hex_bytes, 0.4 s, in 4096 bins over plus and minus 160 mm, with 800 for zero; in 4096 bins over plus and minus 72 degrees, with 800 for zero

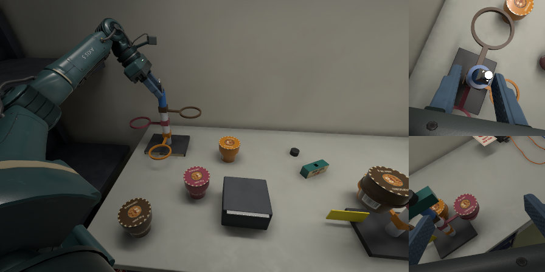R 542 137 74, 42 57 71, 86 0 -51, 110. L -152 253 603, 54 84 4, 8 0 -100, 38. Base. Head 35 36. Camera 1339, 0 59 81, 100 0 0

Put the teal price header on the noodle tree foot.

8008008008008008000006D27FE631800800800A7B800800800800800
